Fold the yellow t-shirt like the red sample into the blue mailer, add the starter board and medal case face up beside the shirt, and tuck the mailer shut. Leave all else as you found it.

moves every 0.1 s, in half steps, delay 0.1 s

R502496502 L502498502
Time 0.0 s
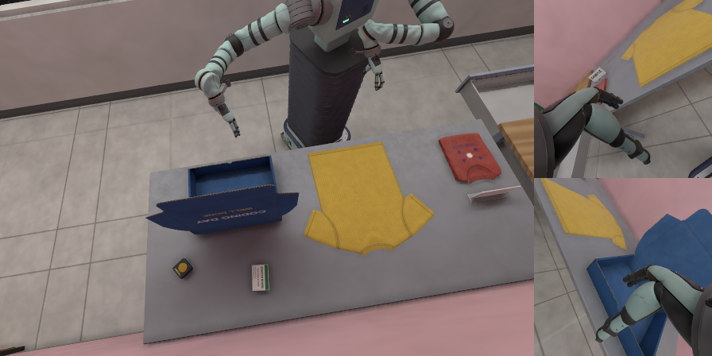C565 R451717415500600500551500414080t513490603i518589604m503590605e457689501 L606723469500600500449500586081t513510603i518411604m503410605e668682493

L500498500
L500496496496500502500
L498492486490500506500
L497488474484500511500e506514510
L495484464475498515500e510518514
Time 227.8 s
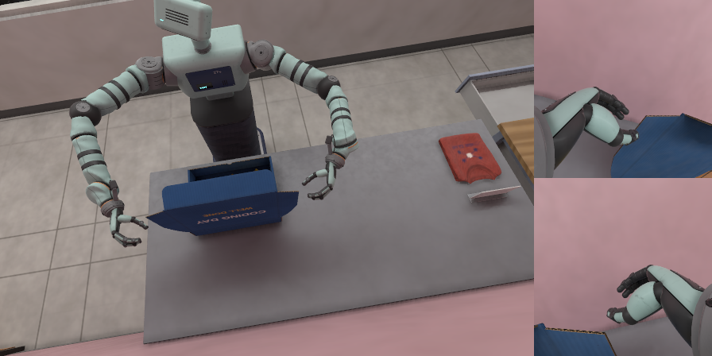C565 R390684297591528468475475406030t513518604i518561605m503560605e332666401 L521690330409526469468500595030t512482604i518440605m504439606e551694439

R506522486515522521500e502552488 Le496502494
R488534502528510511500e496548496
R473540517532498497500e488554500
R467532529530488489500e482554507
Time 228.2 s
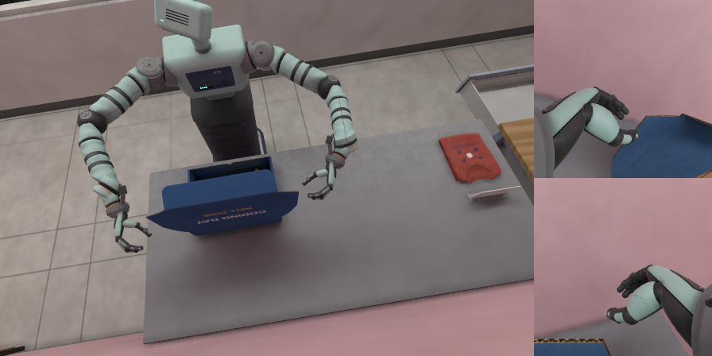C565 R390691294582543463466484407030t513518605i518561605m503560605e331676400 L521690330408526469468500595030t512482604i518440605m504439606e551694439

R473518541525478485500e482552509
R478504547515472480500e482548513
R480490547507470480500
R481480543499472482500
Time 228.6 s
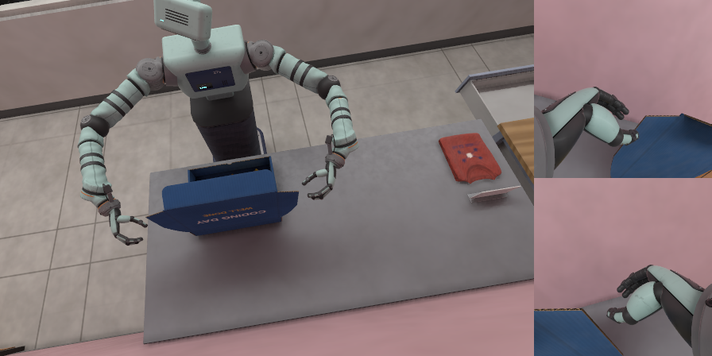C565 R384695303591537483481503402030t513518604i518561605m503560605e326687403 L520690330409526469468500595030t512482604i518440605m504439606e551694439

R483476537495476484500
R487480528494484486500
R491486516496490492500
R498492508498496496500
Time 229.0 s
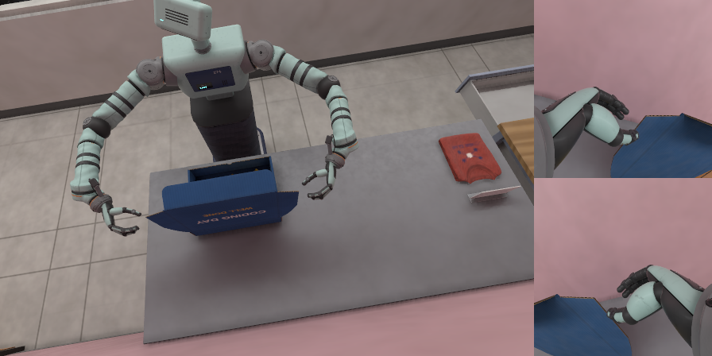C565 R381690310596527497496501400030t513518604i518561605m503560605e323693406 L520690330409526469468500595030t512482604i518440605m504439606e551694439

hold
hold
hold
R500498504500500504500 L500498502500500496500
R500500504500500508500 L498498502502500494500
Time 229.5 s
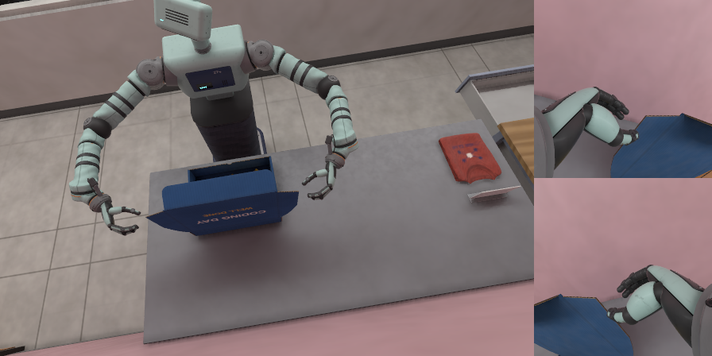C565 R381690310596526497497500400030t513518605i518561605m503560605e323694406 L521690330409526469468500595030t512482604i518440605m504439606e551694439

R504500504500500510500 L496500500504502490500
R510500504500500514500 L496500500504502486500
R516502505501502518500 L494500500505500484500
R520500505501502518500t500503500i500498500m500497500 L490500500505500482500t500497500i500503500m500504500
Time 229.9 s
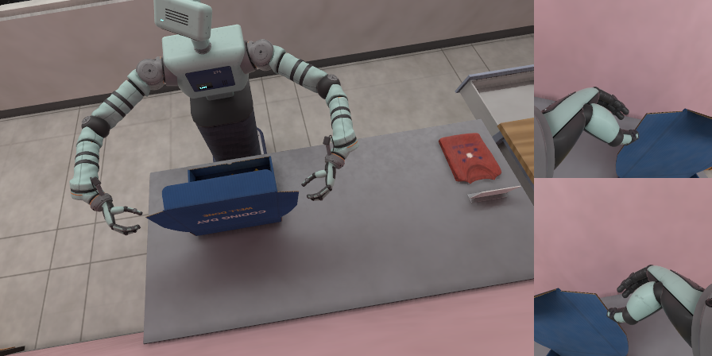C565 R382691310594535497497500400030t513518604i518561605m503560605e323691406 L520691330411535471469500595030t512482604i518440605m504439606e550692438

R524500507499502518500i500499500m500499500 L486500498505502482500m500502499
R528500507499500516500t501508498i500495499m500497499 L482500497505502484500t501491499i500506499m500503499
R534500505500500510500t500501500i500499500m500499500 L474502497504500490500t500499500i500501500
R538502505t500505499i500497499m500498499 L466500497t501494499i500504499m500503500
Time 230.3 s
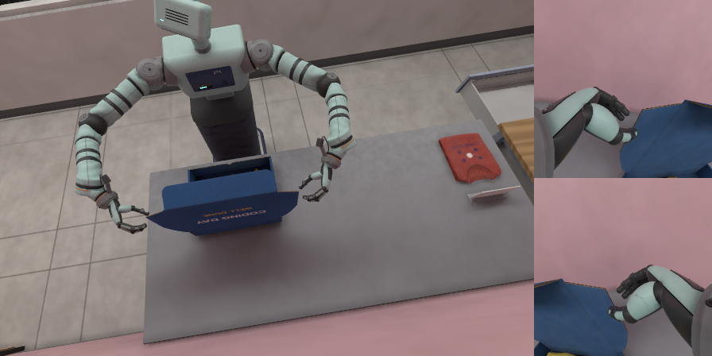C565 R387692311589546497496500400023t513522604i518558605m503558605e323687405 L517693329416546473470500595022t513477604i518444605m504442605e549688436

R534500507t499499501i500500501m500499501 L466500497t500502500i500499500m500501500
R526498507t500502500i500498500m500499500 L472498499
R514498504t501508498i500494499m500497499 L484496501
Rt500499500i500499500m500499500
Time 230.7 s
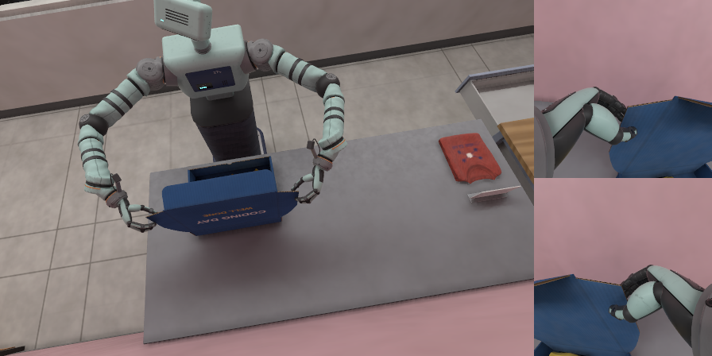C565 R394693312588547496496500400020t513523604i518556605m503557605e325686403 L510693327416547473469500595021t513477604i518444605m504443605e548687434

R500496504i500501501 L498498504
Ri500503501m500501501
Rt500500501i500498500m500498500 Lt500498500i500501500m500502500
Rt500504501i500494500m500495500 Lt500496500i500504500m500504500
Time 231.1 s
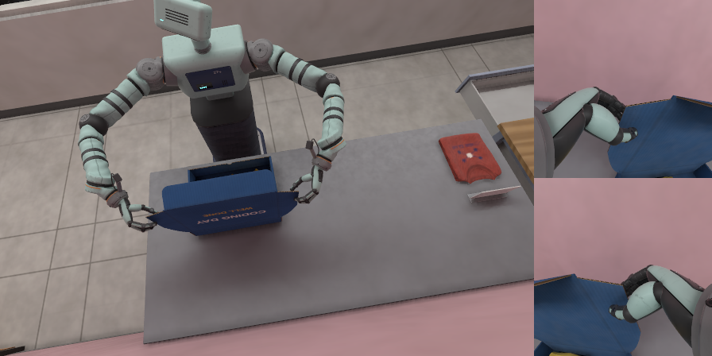C565 R394693312588547496496500400020t513523604i518556606m503556605e325686403 L510693328416547473469500595022t513478604i518443605m504443605e548687434

Rm500495500
Rt500505500i500495500m500495500 Lt500497500i500504500m500504500
Rt500506500i500494500m500495500 Lt500497500i500504500m500504500
Rt500506500i500494500m500495500 Lt500497500i500504500m500504500
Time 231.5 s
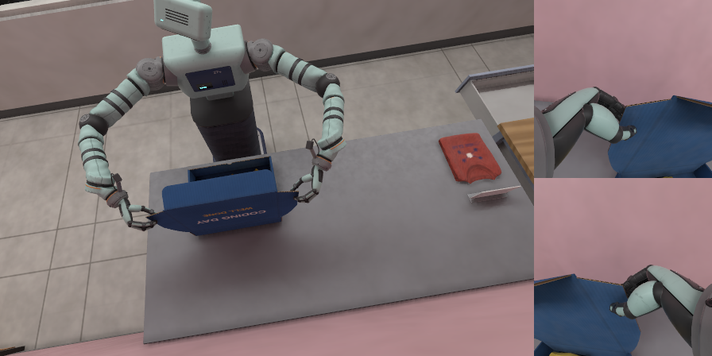C565 R394693312588547496496500400010t513527605i518550606m503551605e325686403 L510693328416547473469500595014t513474604i518448605m504448605e548687434

Rt500506500i500494500m500495500 Lt500497500i500504500m500504500
Rt500506500i500495500m500495500 Lt500497500i500504500m500505500
Rt500502499m500498499 Lt500497500i500504500m500501500
Rt501508497i499494498 Lt499497500i500504500m500499500
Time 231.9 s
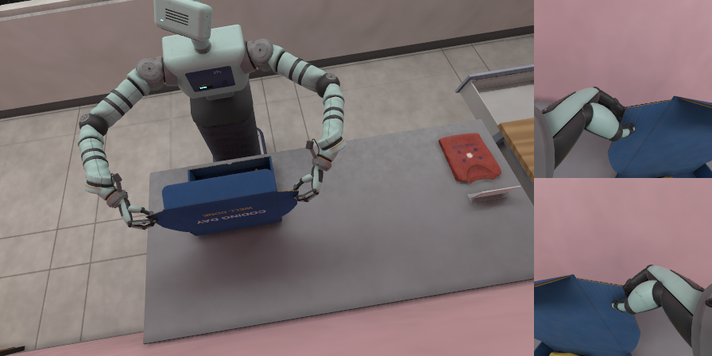C565 R394693312588547496496500400001t513532606i518545606m503546606e325686403 L510693328416547473469500595006t513471604i518452605m504452605e548687434

Rt501514494i499492496m500497497 Lt499497500i500505500
Rt502519492i499490495m500496497 Lt500496500i500505500
Ri499491495 Li500500499
Ri499492496m501497499 Lt501500500i500502499m500501500
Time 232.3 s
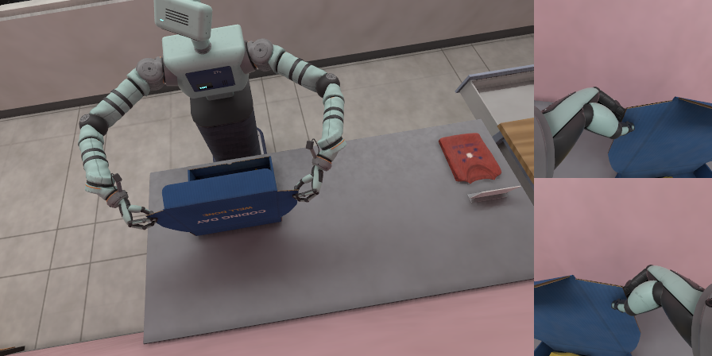C565 R394693312588547497496500400000t512532605i518542605m503545604e325686403 L510693328416547473469500595003t513468604i518455606m504451605e548687434

Rt502518493i499492496 Lt501494498i499506498m500503499
Ri499492496 Lt501489495i499510496m500505498
Lt501485494i499513495m500505498
hold
hold
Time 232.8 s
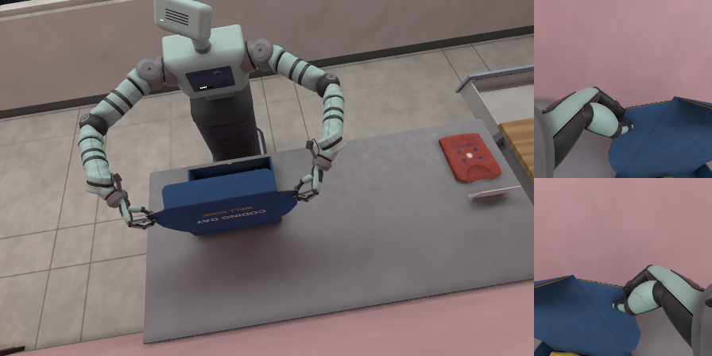C565 R394693312588547497496500400000t512532605i517542605m504545604e325686403 L510693328416547473469500595000t513466604i518456606m504454604e548687434

R500496506500508502500 L500496506500492498500
R500498512500518502500 L498496512500482498500
R499498518500526500500 L495496518500476500500
R501498522500530500500 L493496522498472500500
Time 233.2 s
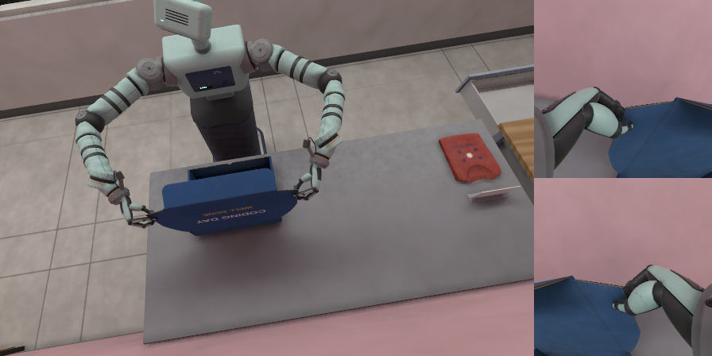C565 R394693313587548489487500401000t512532605i516542605m504545605e323683405 L510693328419548466461500592000t513466604i519457606m504453605e550685437

R503498524500530500500 L491498524500468500500e511446526
R505500526500530500500 L487498526500468500500e505460516
R509500526500532500500 L483498523500470500500e504486510
R513498524500534500500t505518493i500492496 L479498521500470500500t503487495m500506497
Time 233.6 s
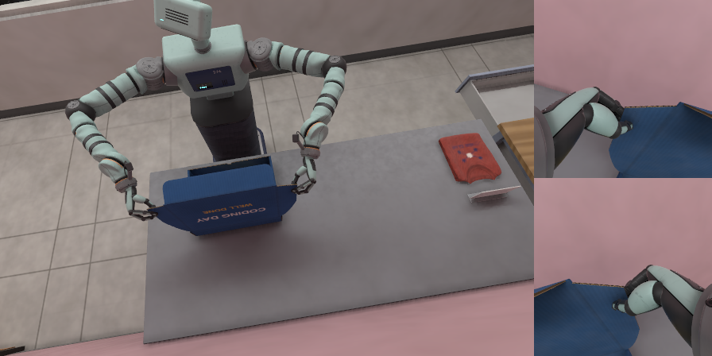C565 R394694317582548470465501406000t511532605i516542605m504545605e319675410 L509694333429548448441500580000t511465603i519457606m503452605e553675443

R517496523498532500500 L475496519500470500500
R521496523498526498500 L475496517500474502500
R517496517498516498500 L480496511498484502500t505490496i498513494
Ri500490495
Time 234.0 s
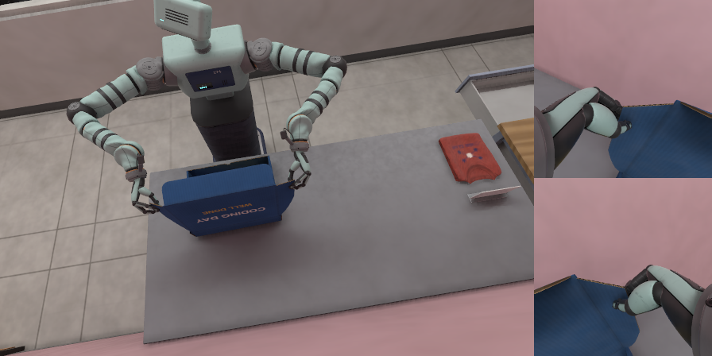C565 R396694321575547453446500416000t511534604i516543606m504546605e318677410 L506693336441547434425500567000t511464603i519456606m503451605e554676444

hold
R508496502
Lt504489496i494513494m501507497
Rt504515494i500487494
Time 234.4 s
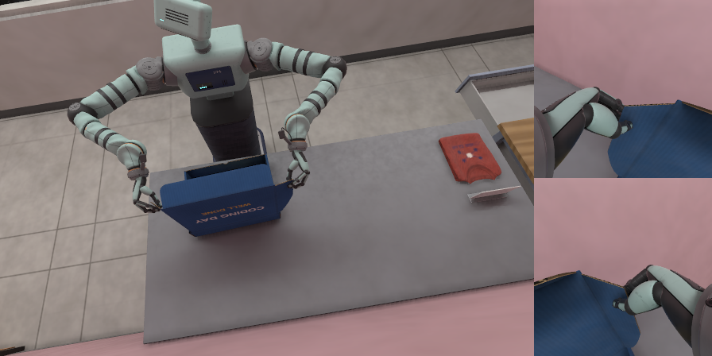C565 R396693321574547451445500417000t512535604i517545606m504546605e319677409 L506693336442547433425500566000t512465603i523457605m503452605e554676444

hold
Lt508489496i502512495
hold
L494500500i502513495
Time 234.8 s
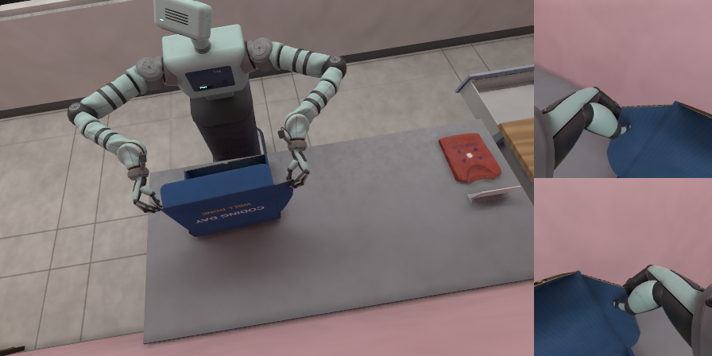C565 R396693321574547451445500417000t512535604i517545606m504546605e319677409 L506693337442547433425500566000t510464603i517456606m504452605e554676444

R506496502500498500500 L490500506502492500500i498514494
R506496504500496500500 L486498512502486500500
L481498515500486500500i495515493
L477498517500486498500
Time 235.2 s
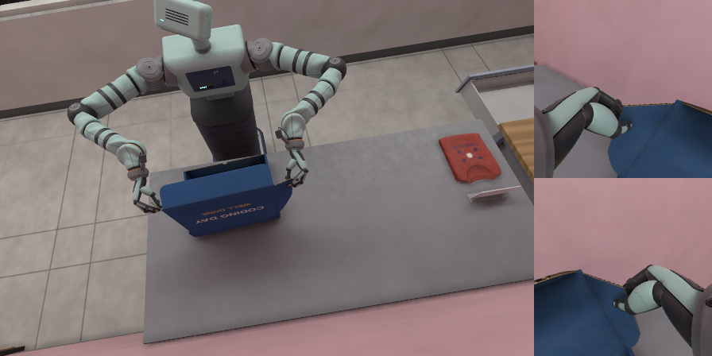C565 R396694321574547452446500416000t512535604i517545606m504546605e319677409 L505694338446547430420500561000t512464603i522457606m504452605e553676443

R506496504 L477498517500486500500
L478500513500486500500t508490496i499513494
R508496504 L478500511500488500500
L480500509502492500500
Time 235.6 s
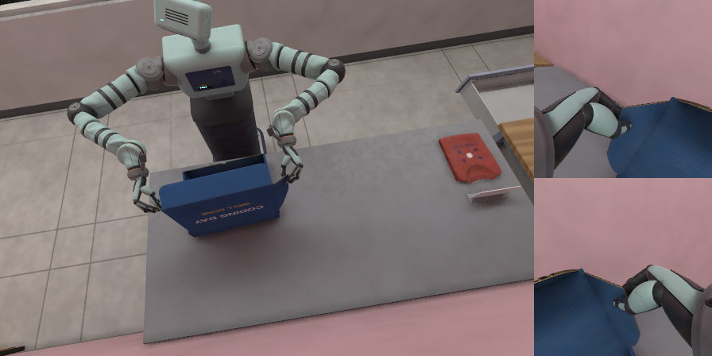C565 R396694322574547452446500416000t513535604i517546606m504546605e319677409 L502693341454547424414500552000t511464603i515455606m504453605e552677441

Rt504514494 L486500506502496500500
hold
hold
hold
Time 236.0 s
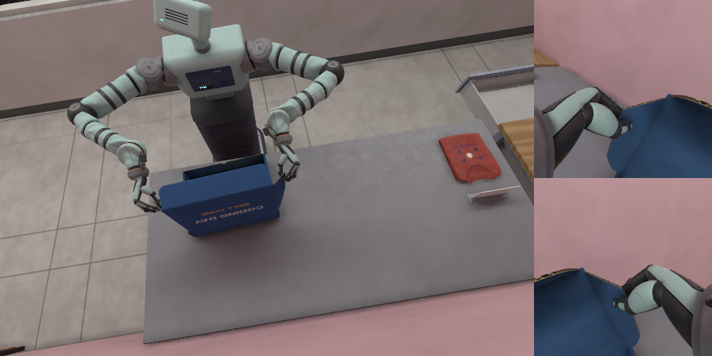C565 R396694322574547452446500416000t513535604i517546606m504546605e319677409 L500693342457547423413500549000t512465603i514455605m504454604e551677439

hold
R508498506500500500500 L486500506
R512498510500502500500 L478500511500504500500
R516498513502504500500 L476500511e496520490
R518496513 L478500507502504500500t505488496m500503499e494522488
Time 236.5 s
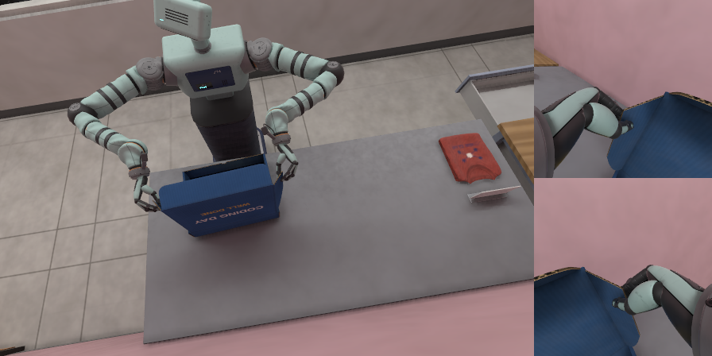C565 R397694323574547451445499417000t513535604i517546606m504546605e319678409 L498693343456547423413500550000t513466603i514455605m504455604e551677439

R518496511500500500500 L480500505502506500500e494522488
R518498511t502511496i500489496m500498499 L482500505t502490496i502511496m500501499e494518490
R516500513t501504499i500496499m500499500 L482502507502504500500t500496499i501504499m500500499e494518490
R517498517t499500500i499500500m500501500 L482500509t499500500i500501500m500500499e494518490
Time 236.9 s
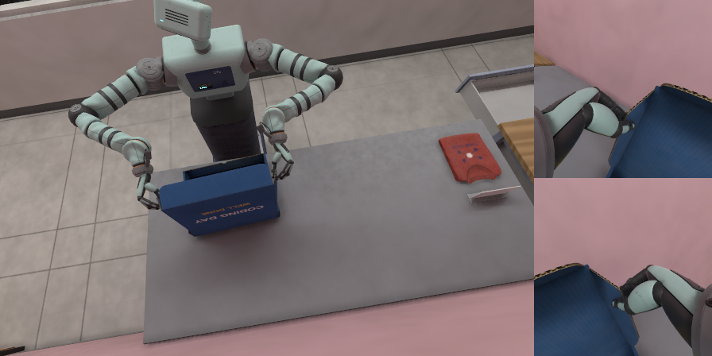C565 R399694324573547450443500418000t514534604i518546606m504545605e320678408 L495693344454547424415501552000t515467604i514455606m504455604e550681438

R517498517t499499500i499500500m500501500 L480500507502504500500t499501500i499501499m500499500e492520488
R520496515502494500500t499499499i499500499m500501499 L480500505502506500500t499501499i499501499m500499500e494520490
R522498513502490500500t499498499i500500499m500501499 L482502505500508502500t499501499i500500499m500498500e496518494
R520498511500490500500t500495499i500503498m500505499 L484502505500510502500t499504499i500495499m500495500e496520496
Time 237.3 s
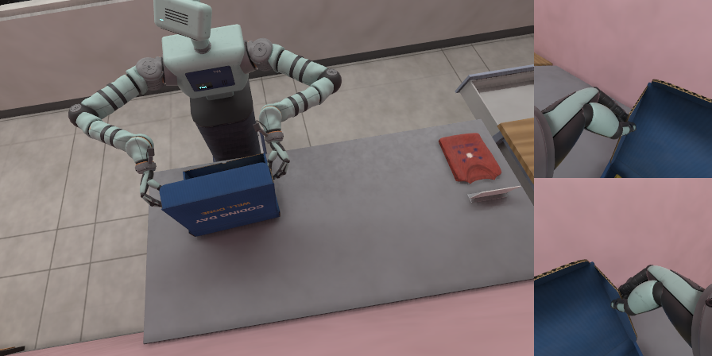C565 R401694327573547451444500417005t514532605i517551607m504548605e320678408 L491693346453547426416501554006t515470605i513450606m504453604e549684436

R516498509500486500500t499489500i501509498m500511500 L484502503502514500500t498511500i501489498m500489501e500518500
R512498508502480500500t499485500i501511497m500515500 L486500504502520500500t498514500i503487498m500490501e504514506
R508498510502476500500t499490500i501508497m500509500 L490500506502524500500t499509500i505491497
R508498510500472500500t500496500m500503500 L494498506500526500500t500503500i505496498m500497500
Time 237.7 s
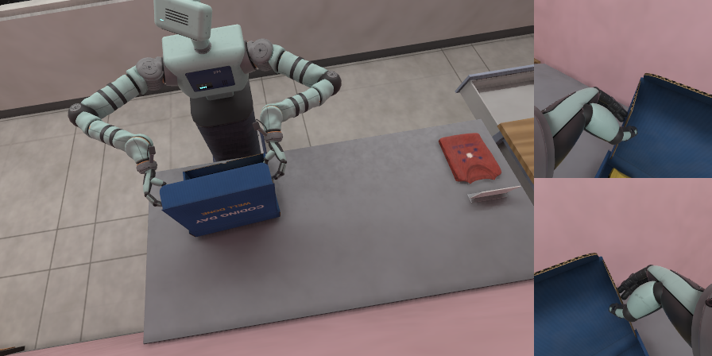C565 R404694329578547458453500412026t513522604i517563605m504558605e319677409 L488694347445547431422500562026t513479604i514439605m503442605e550687437

R504498508500470500500i501497498 L496498506500530500500i504500499
R502496506500470500500i501494500m499497501 L498496506500530500500i504503500
R502494504498480500500i501491500 L500496504500520500500i503506501
R502496504i501490501m500499500 Li502508501
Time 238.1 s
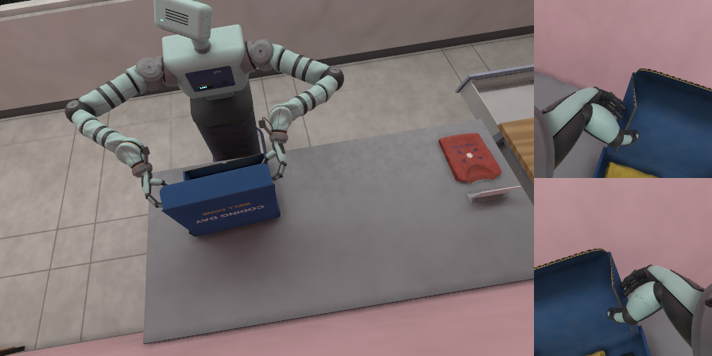C565 R405694331585547476472500404035t513518604i518569603m504561605e317676411 L487694348432548444436500577034t513482604i518432603m503440605e553686442

Ri501490500 L498496502i501508501
Ri500491500 Li500508500
Ri500491500 Li500507500
hold
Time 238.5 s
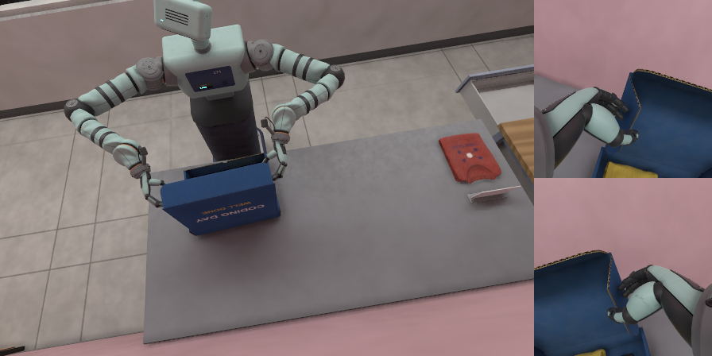C565 R405694331585547478475500403031t513518604i518562604m504560605e317675412 L487694348430547446439500579031t513482604i520438605m503440605e554686443

hold
Ri500495500 Li500502500
Li499502501
R504496504500498500500 L498498502500502500500i499501501
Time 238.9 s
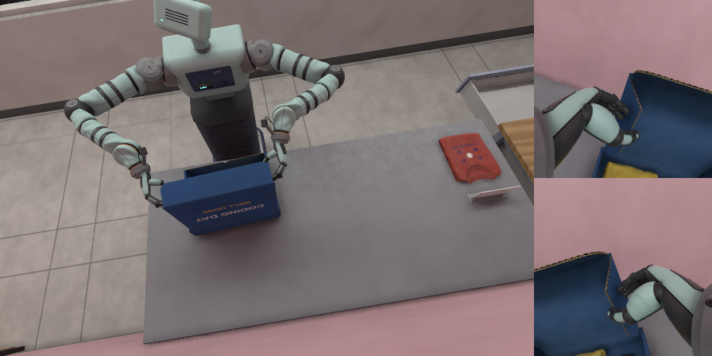C565 R405694331585547478475500403029t513518604i518559605m504560605e317675412 L487694348430547446439500579029t513482604i520441605m503440605e554686443

R502498506502488500500 L502500506500512500500
R500502510502478500500i500497499 L506504512500524500500i499500500
R499504516500474500500 L507504516500528500500
R497504520500474500500i500499500 L507506520500528500500i499499500
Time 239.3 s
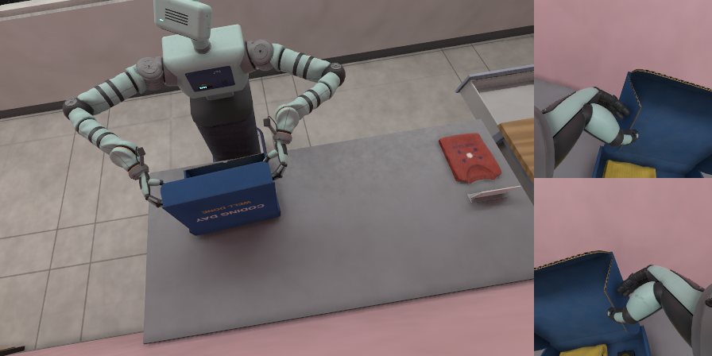C565 R405694332587547486483501401028t513518604i518558605m504560605e316674412 L487694349426547453446500584029t513482604i518442606m503440605e555685446

R493506522500474500500 L505508524500528500500
R491508526498472500500i501500500 L501508528500528500500i500499499
R491510534498472500500i500501500 L499510534500526500500
R491514538500474500500 L497514538500524500500i500498500
